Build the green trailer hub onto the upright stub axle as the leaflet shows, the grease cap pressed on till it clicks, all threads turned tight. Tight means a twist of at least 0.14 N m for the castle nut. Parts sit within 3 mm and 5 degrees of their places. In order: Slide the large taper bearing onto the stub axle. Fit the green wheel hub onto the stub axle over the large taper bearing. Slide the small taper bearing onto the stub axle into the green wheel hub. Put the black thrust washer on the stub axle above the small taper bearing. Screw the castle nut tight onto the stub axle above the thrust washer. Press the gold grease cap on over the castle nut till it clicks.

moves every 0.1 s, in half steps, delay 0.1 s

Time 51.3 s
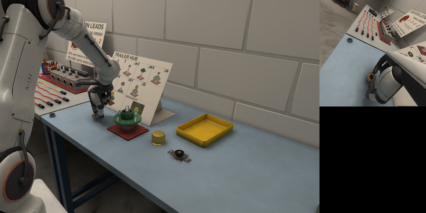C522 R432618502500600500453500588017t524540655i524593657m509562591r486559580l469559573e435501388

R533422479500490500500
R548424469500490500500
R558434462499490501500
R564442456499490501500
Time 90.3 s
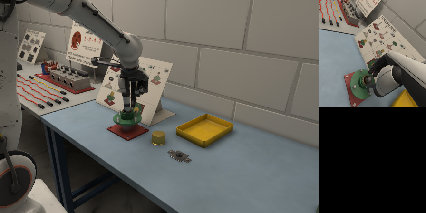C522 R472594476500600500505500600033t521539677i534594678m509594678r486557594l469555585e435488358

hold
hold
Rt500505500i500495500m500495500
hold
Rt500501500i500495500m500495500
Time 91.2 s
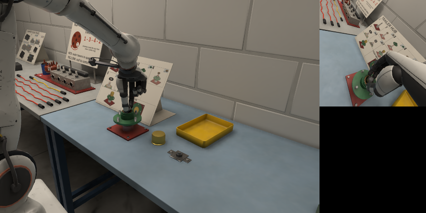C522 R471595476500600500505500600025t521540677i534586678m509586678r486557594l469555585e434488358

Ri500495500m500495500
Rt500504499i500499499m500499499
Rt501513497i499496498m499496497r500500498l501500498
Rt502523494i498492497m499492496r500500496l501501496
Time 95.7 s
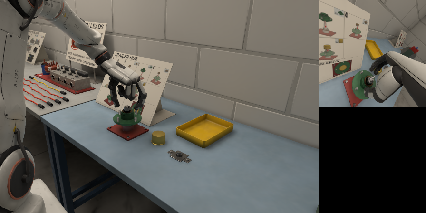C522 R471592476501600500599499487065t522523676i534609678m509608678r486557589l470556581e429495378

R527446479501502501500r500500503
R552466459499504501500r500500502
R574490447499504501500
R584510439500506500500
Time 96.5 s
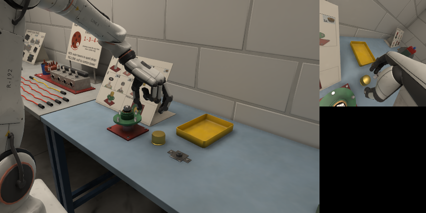C522 R497590458499600500598501482064t521524676i533609678m509609678r486557593l470555584e434490367

R530560476
R514546489500502497500
R504526496
R500512497
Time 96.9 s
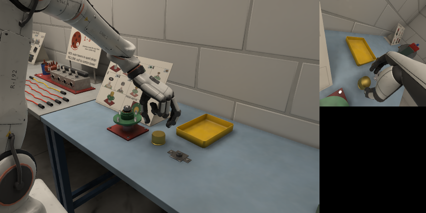C522 R503601454500600500598500480064t521524676i533609678m509609678r486557593l470555584e437491369

hold
hold
R499500496
R500510494
R500522492
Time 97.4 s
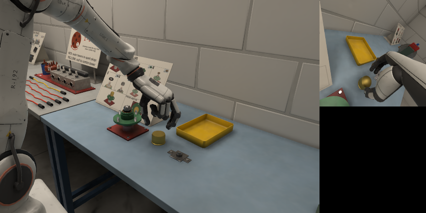C522 R503602454500600500598500480064t521524676i533609678m509609678r486557593l470555584e437492369

R501538490
R501546493
R501538496
R500524497
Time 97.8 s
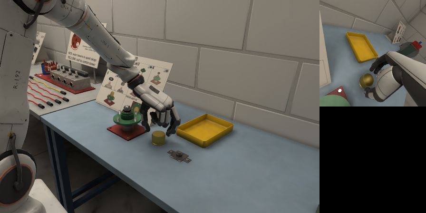C522 R503610452500600499598500480064t521524676i533609678m509609678r486557593l470555584e438493372

R500512497
R499506499
R500502497
R500500497
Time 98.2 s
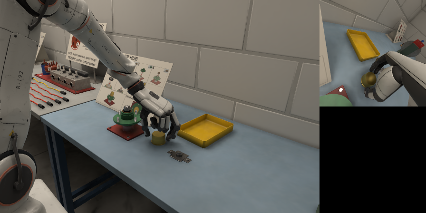C522 R503614452500600500598500480064t521524676i533609678m509609678r486557593l470555584e439494374

hold
hold
Rt500505500i500494499m500495500
hold
Ri500495500m500495500
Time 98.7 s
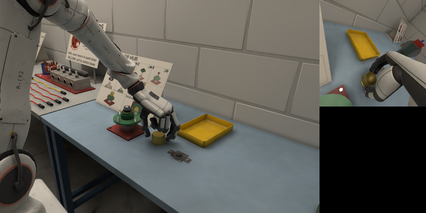C522 R503614452500600500598500480059t521526676i533605678m509606678r486557593l470555584e439494374

Rt500503500i500496500m500495500
Rt500503500m500495500
Rt500498500i500501500m500495500
Rt501500500i500500501m499500500
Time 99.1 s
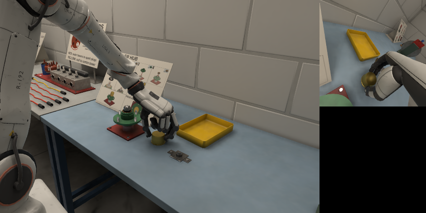C522 R503614452500600500598500480052t521528676i534602678m509601678r486557593l470555584e439494374

Rt501513498i499494499m500496498r500500498l500500498
Rt502526495i499488498m500491497r500500496l501500496
Rt502533492i499484496m500486495r500500496
Rr500500496l501501496
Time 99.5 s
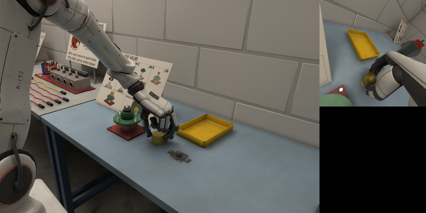C522 R503614452500600500598500480049t522531676i534601678m509600677r486557590l470555582e439494374

Rt502531492i498483496m499484495r500500496l501501496
Rr500501496
Rr500501496l500501497
Rr500501496l500501497
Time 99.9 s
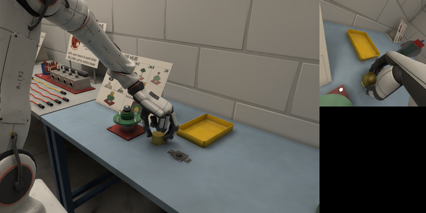C522 R503614452500600500598500480048t522531676i534601678m509599677r486558586l470556577e439494374

R500490497
R500476497t502532492r499501497l500501497
R494452503
R483426511r499502498l500501498
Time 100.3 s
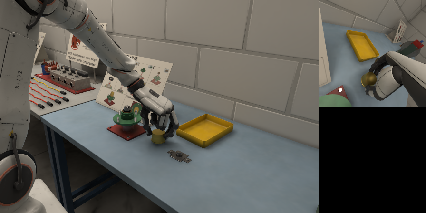C522 R503611452500600499598500480048t522531676i534601678m509599677r486559581l469558574e438493373

R467414521
R453418532
R442424541r500502499l500501499
R435428548
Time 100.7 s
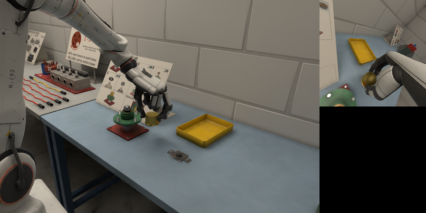C522 R495594458501600500598499479048t522531676i534601678m509599677r486560580l469559573e435491368

R431434549
R428440552
R432454548501498501500
R438468545
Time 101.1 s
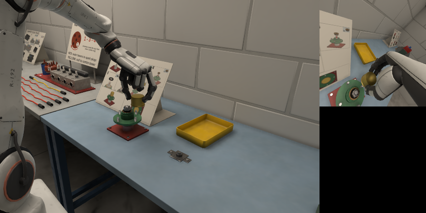C522 R480580469501600500598499480048t522531676i534601678m509599677r486561580l468560572e431492371

R453488532
R474508517
R491514506
hold
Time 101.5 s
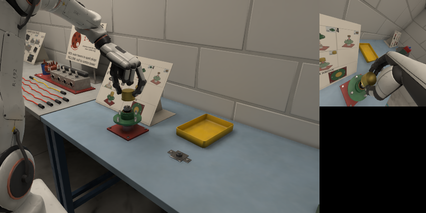C522 R472579476501600500598499480048t522531676i534601678m509599677r486561580l468560572e429494376

hold
hold
R497510494
R494522491t501532492
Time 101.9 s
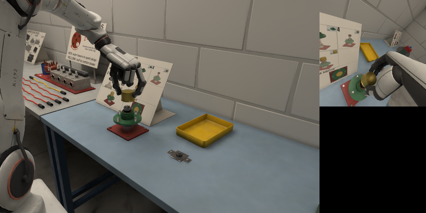C522 R471579476500600500598500480048t522531676i534601678m509599677r486562579l468560572e429494377

R494534491
R496538493
R499536496
R500530497
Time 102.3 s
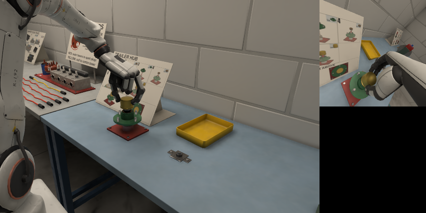C522 R470588475500600500598500480048t521531676i534601678m509599677r486562580l468560572e429494377

R500522497
R500516497
R500510497
R500506497
